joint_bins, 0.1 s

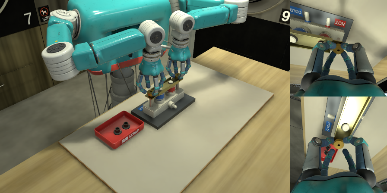R joints 87 40 -61 105 -87 100 -88, 422 -94 921, 0 0 -100, 99 -17 0, 35, tips 0 -24 123, 24 0 123, 0 24 123, -24 0 123. L joints 94 38 -70 110 -83 92 -104, 380 60 913, 0 0 -100, -96 27 0, 21, tips 0 16 123, 17 0 122, 0 -18 123, -17 0 123. Torso joints 346. Base. Camera 1110 -539 1477, -69 42 -58, 52 85 -1

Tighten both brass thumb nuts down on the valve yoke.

128 128 128 128 128 128 120 51 128 128 128 127 128 128 128 128 128 129 128 128 126 127 130 128 127 130 83 12 128 128 128 128 128 128 128 128 128 128 128 128 128 128 128 128
